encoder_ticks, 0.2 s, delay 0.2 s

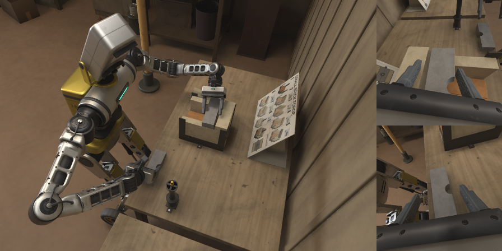R joints 79 85 -113 135 -63 31 -70, 263 -147 107, 3 79 -62, 100 -4 0, 83. L joints 32 41 -14 99 95 -86 109, 465 178 191, 14 -80 -58, -96 4 -29, 73. Torso joints 398. Base. Camera 583 -723 1193, -16 61 -78, 96 29 3
2951,3010,757,3580,1333,2405,1251,83,2408,2518,1888,3180,3133,1071,3284,73,398,0,0,2048

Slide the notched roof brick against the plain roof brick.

2951,3010,757,3580,1333,2406,1251,83,2437,2503,1873,3140,3126,1065,3270,73,398,0,0,2048
